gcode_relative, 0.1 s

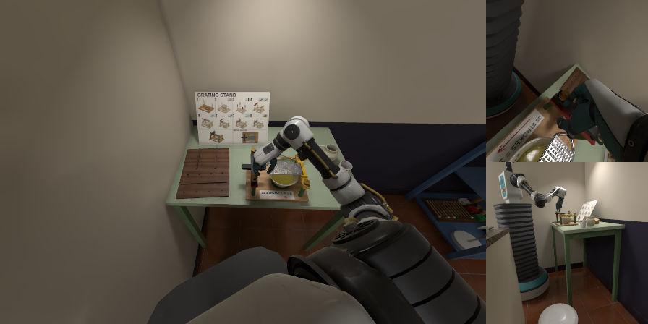R 392 -288 1020, 0 0 -100, 22 98 1, 17, tips 16 22 124, 16 64 124, 6 44 74, -10 40 66, -22 39 59. Base. Head -26 49. Camera 62 -40 1548, 59 -28 -75, -43 -90 0

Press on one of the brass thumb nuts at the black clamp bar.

G91 G1 X-0.5 Y0.0 Z0.1 A0.0 B0.0 C0.0 S19.8
M100 (index) -0.2 1.3 0.2
